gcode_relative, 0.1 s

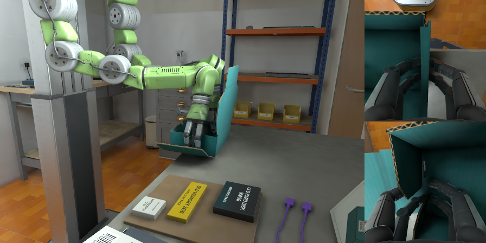R 541 -113 866, -1 -34 -94, 0 94 -34, 14, tips 18 -18 146, 18 12 142, -18 13 142, -18 -3 146. L 535 110 874, 0 0 -100, 0 100 0, 8, tips 18 11 145, 18 -12 145, -18 -12 145, -18 11 146. Base. Camera 806 -889 1189, -36 90 -27, 93 37 1

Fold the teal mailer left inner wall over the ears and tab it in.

T1 G91 G1 X0.0 Y0.0 Z0.0 A0.0 B0.0 C0.0 S21.4
T2 G91 G1 X0.0 Y0.0 Z0.0 A0.0 B0.0 C0.0 S6.1
T2 M100 (ring) 0.0 2.8 0.9
